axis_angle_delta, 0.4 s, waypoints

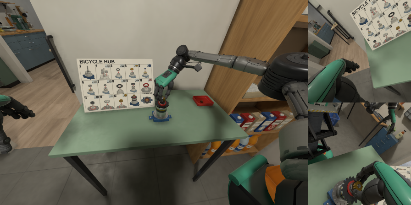R 509 -271 144, 0 -1 -100, -17 98 -1, 17, tips 16 31 124, 24 61 126, 6 64 126, -10 41 58, -22 41 52. L 450 213 195, 0 0 -100, -100 0 0, 96, tips 15 12 123, 21 -106 124, 4 -106 125, -13 -107 122, -28 -104 102. Base. Camera 145 -37 442, 71 -36 -61, -41 -91 6

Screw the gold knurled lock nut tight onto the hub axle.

right position: 0.1 0.0 0.0; rotation: 0.00 -0.01 -1.00 50.8; gripper: 0.2; thumb: 0.2 2.1 -0.7; index: -0.2 -1.1 -0.4; middle: -0.1 -1.3 -0.5; ring: -0.1 0.1 -0.2; little: 0.0 0.0 -0.1
left position: 0.0 0.0 0.0
base: 0.0 0.0 0.0
